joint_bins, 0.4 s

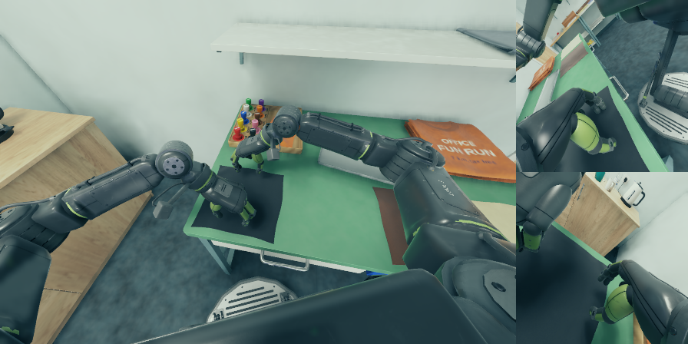R joints 70 40 -72 102 81 -60 -8, 483 -66 52, 0 1 -100, 41 91 1, 52, tips 15 13 125, 24 80 126, 6 81 126, -10 40 66, -21 39 60. L joints 66 33 -72 116 95 -72 -36, 318 7 50, 0 0 -100, 40 92 0, 58, tips 15 -8 124, 24 -81 126, 6 -81 125, -10 -40 66, -21 -39 60. Torso joints 335. Base. Head -12 50. Camera 98 -17 499, 63 -13 -77, -21 -98 0

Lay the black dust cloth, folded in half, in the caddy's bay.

123 129 127 126 126 132 124 135 128 127 128 128 128 128 128 128 128 128 128 128 128 128 128 123 129 125 127 123 131 122 113 129 122 128 128 132 128 128 132 127 128 128 127 128 128 127 128 128 128 128 128 128
